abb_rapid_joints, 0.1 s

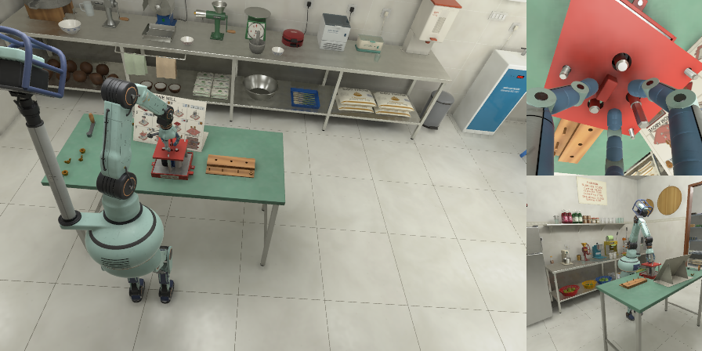R joints 21 12 122 8 32 -24, 388 -141 173, 13 -1 -99, 99 -6 13, 37, tips 0 -29 146, 22 13 147, -22 13 147. Torso joints 279. Base. Camera -977 -458 1437, 68 -11 -73, -3 -99 11
MoveAbsJ [20.7,11.5,122.1,8.4,32.3,-23.9], vmax, fine, tool0;
g_MoveTo 36.8;
Set_thumb [0.0,-28.6,146.5];
Set_index [21.7,13.1,146.6];
Set_middle [-21.6,13.0,146.7];
Set_torso [278.7];
Set_base [0.0,0.0,0.0];

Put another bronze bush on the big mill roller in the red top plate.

MoveAbsJ [20.6,7.7,120.5,7.5,37.6,-23.6], vmax, fine, tool0;
g_MoveTo 41.0;
Set_thumb [0.0,-28.8,146.3];
Set_index [24.4,14.1,146.3];
Set_middle [-25.1,14.1,146.5];
Set_base [0.2,-0.1,0.0];
